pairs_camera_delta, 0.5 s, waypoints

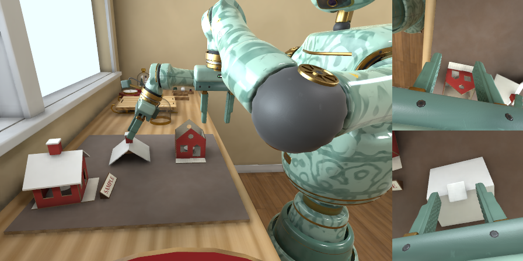R -214 5 724, -52 83 21, -23 -37 90, 52. L 48 -32 537, -4 89 45, -99 0 -11, 47. Base. Camera 382, 3 -93 -38

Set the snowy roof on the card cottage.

R: position x=-8 y=+13 z=+3 rotation rx=-0.2 ry=-0.2 rz=+0.3 | L: position x=+0 y=+0 z=+0 | base forward=+0 left=+0 turn_left=+0.0
